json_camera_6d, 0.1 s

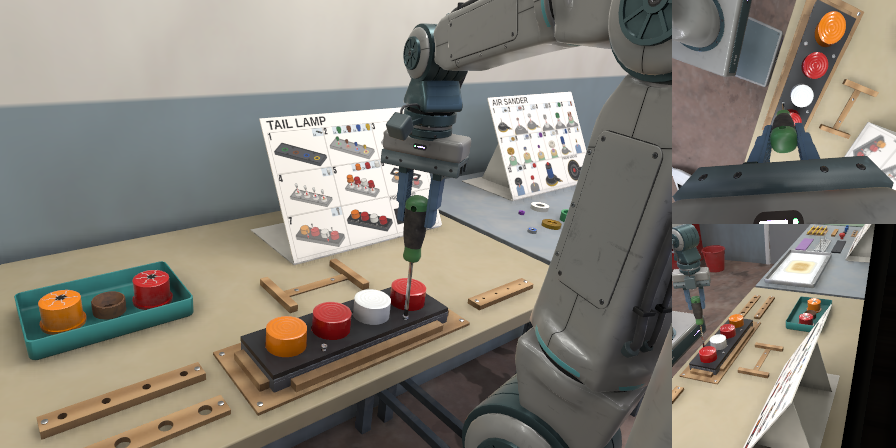R 117 -13 747, -6 91 40, -87 -24 43, 31. Base. Camera 1351, 6 -92 -40
{"arm": {"position": [0.117, -0.013, 0.747], "rotation": [-0.491, 0.326, -0.808, -0.869, -0.244, 0.430], "gripper": 0.031}, "base": [0.000, 0.000, 0.000]}

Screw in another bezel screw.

{"arm": {"position": [0.117, -0.009, 0.750], "rotation": [-0.730, 0.238, -0.641, -0.681, -0.329, 0.654], "gripper": 0.021}, "base": [0.000, 0.000, 0.000]}
